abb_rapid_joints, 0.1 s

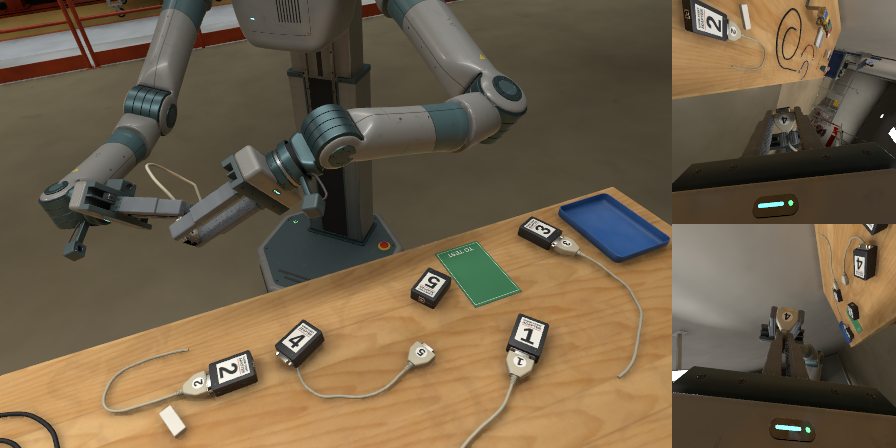R joints 49 -4 -23 46 -67 77 37, 709 166 241, -11 98 16, -59 6 -80, 7. L joints 46 49 -43 100 -97 44 93, 735 201 224, 56 -69 -46, 59 -6 80, 38. Torso joints 756. Camera 1059 636 645, -66 -37 -65, -43 90 -7
T_ROB_R: MoveAbsJ [49.3,-4.3,-23.3,46.0,-66.8,76.6,37.0], vmax, fine, tool0;
T_ROB_R: g_MoveTo 7.1;
T_ROB_L: MoveAbsJ [45.8,48.7,-42.9,99.6,-96.5,44.0,93.2], vmax, fine, tool0;
T_ROB_L: g_MoveTo 38.2;
Set_torso [755.8];

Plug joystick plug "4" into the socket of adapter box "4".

T_ROB_R: g_MoveTo 0.0;
T_ROB_L: MoveAbsJ [45.8,48.8,-42.9,99.6,-96.5,44.0,93.1], vmax, fine, tool0;
T_ROB_L: g_MoveTo 28.4;
